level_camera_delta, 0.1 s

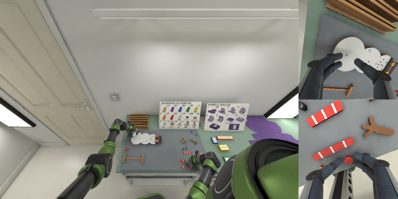R 341 964 248, 0 100 0, 94 0 -34, 28, tips 0 -23 145, 12 22 147, -12 22 147. L -141 907 492, 20 98 5, 95 -21 23, 28, tips 0 23 145, 12 -22 147, -12 -22 146. Base. Camera 1849, 0 68 73, 100 0 0

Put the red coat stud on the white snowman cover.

R500501500500500500490t500504500i500496500m500495500 L500500500500500500501t500500500i500500500m500499501 B500500500
